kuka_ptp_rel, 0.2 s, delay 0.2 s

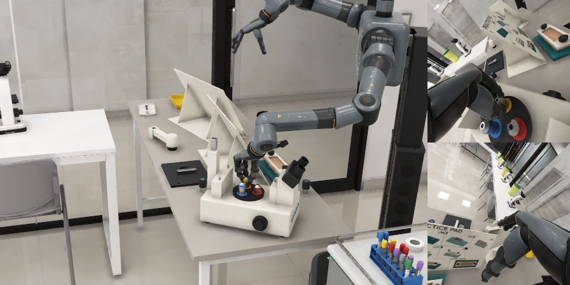R joints 97 38 -66 87 -113 87 -111, 563 67 493, 0 0 -100, 100 0 0, 96, tips 17 -13 122, 29 106 123, 6 107 125, -18 107 121. L joints 4 59 -2 75 93 -65 -64, 494 521 148, 0 -2 -100, -72 69 -1, 16, tips 17 -31 123, 25 -61 125, 6 -64 125, -14 -43 56. Torso joints 845. Base. Camera 279 2343 1059, 17 -90 -39, -98 -19 2

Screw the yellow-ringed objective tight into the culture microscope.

R: PTP_REL {A1 0.02, A2 0.04, A3 0.02, A4 0.10, A5 0.01, A6 0.04, A7 0.06}
L: PTP_REL {A1 -4.31, A2 0.25, A3 1.13, A4 5.19, A5 -2.96, A6 6.16, A7 9.79}
L: GRIP(17.5)
L: SET_thumb({thumb_x 0.0, thumb_y 5.0, thumb_z 1.0})
L: SET_index({index_x 0.0, index_y -4.1, index_z 1.0})
L: SET_middle({middle_x 0.0, middle_y -4.0, middle_z 1.0})
SET_base({forward 0.0, left 0.0, turn_left 0.04})
